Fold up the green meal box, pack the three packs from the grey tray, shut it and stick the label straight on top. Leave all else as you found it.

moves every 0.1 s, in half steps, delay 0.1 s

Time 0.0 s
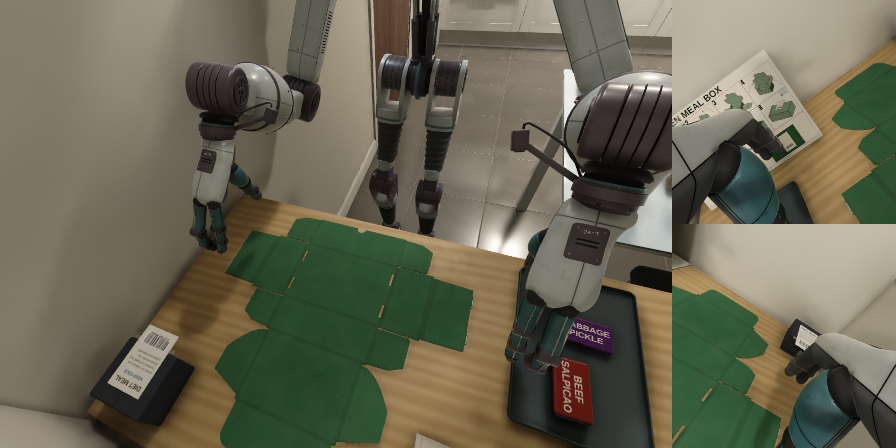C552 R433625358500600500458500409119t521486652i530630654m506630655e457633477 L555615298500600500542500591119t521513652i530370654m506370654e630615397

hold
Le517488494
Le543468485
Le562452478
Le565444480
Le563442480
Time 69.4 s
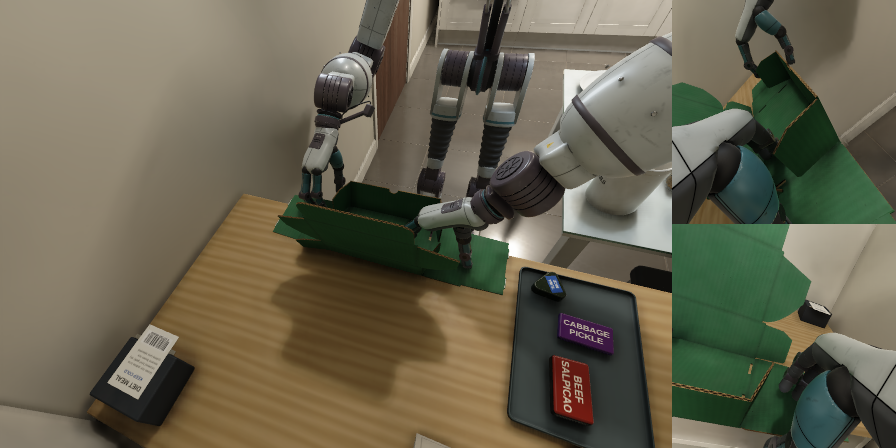C552 R473653393513596475438488422060t521518653i530598655m506598654e503639531 L536659348490597479593502465119t521514652i530371654m506370655e638522352

R386476425516512456500
R399490407505512469500
R415504390495510485500
R429514379488508495500
R437516379485506500500
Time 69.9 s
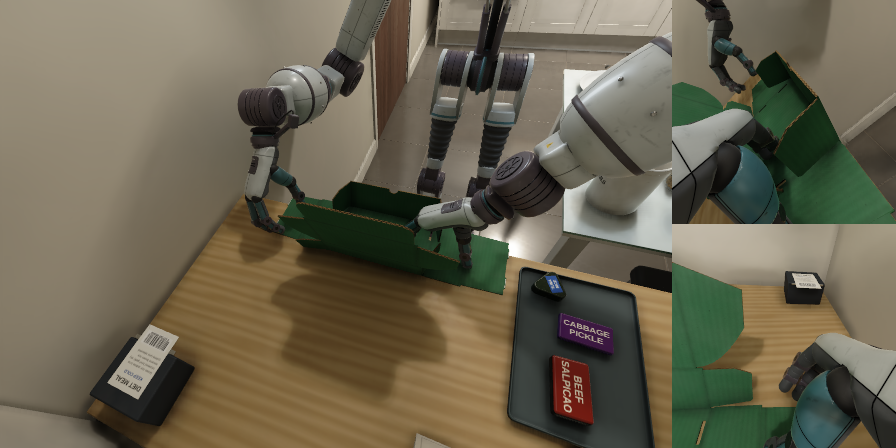C552 R450649372538590479432512428060t521518653i530598655m506598654e488633500 L536659348490597479594502465119t521514652i530370654m506370654e638522352

R468520391483492499500
R508524408480476496500
R544524431477464494500 Lt506484504
R565522452479460492500
R564520490481468487500 Lm500501501
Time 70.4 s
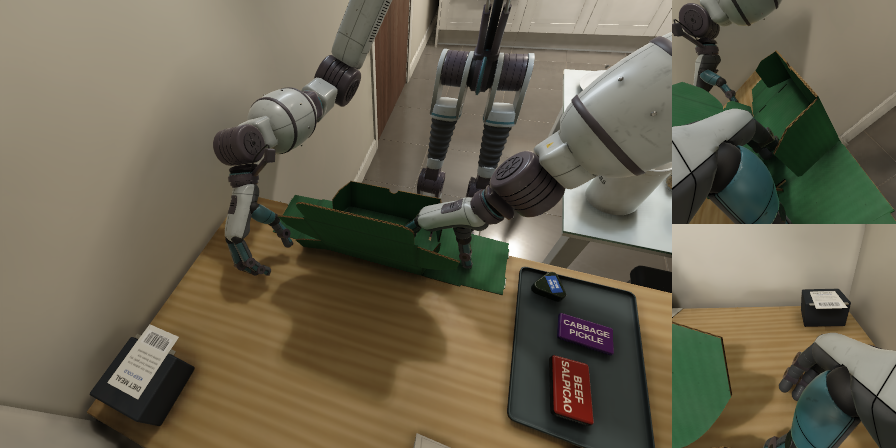C552 R450653349547584473446503416060t521518653i530598655m506598654e487630486 L536659348490597479594502465119t521514652i530370654m506370654e638522352

R554518526484478482500
R545520553487484477500t502499500
R538510558486484473500
R543508548486480467500 Li500504501
R554508534487476462500 Lm500502500
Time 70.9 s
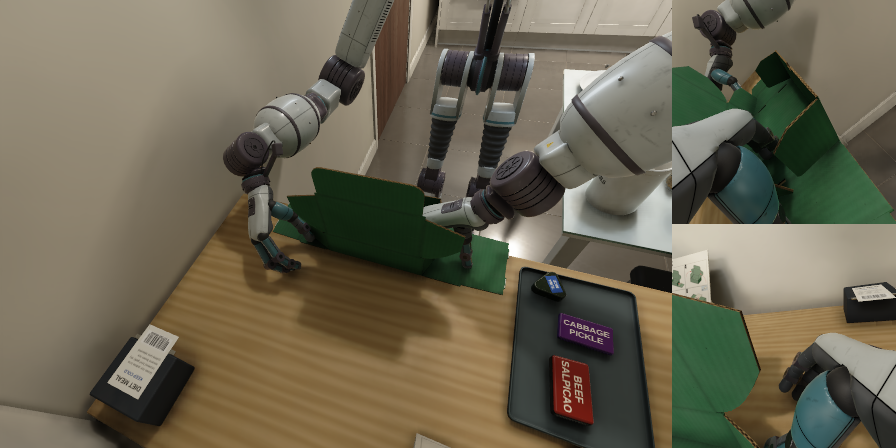C552 R463654358566570473463499407059t521519653i530598655m506598654e491634495 L536659348490597479593502465119t521514652i530370653m506369655e638522352

R565508514491474461500
R568506497492474465500t501497501
R565504479495476470500
R559506466497480476500
R546504459498484480500 Li501505502m501502501
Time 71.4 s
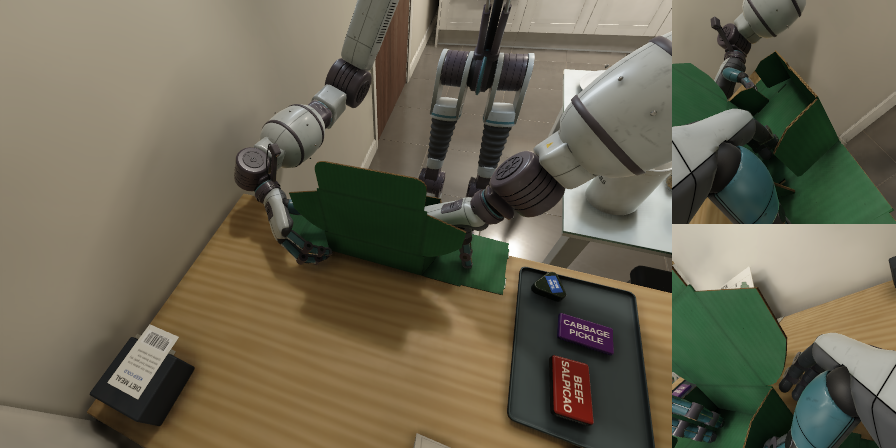C552 R480653360587546485483500401061t521516654i530598655m506598654e495635487 L536659348490597479593502464119t521514652i530369653m505369654e638522352

R534506461499488484500 Li501506502
R517504472t501501500 Lt507485504
R506506486501496498500
Rt501502500
Li501506502
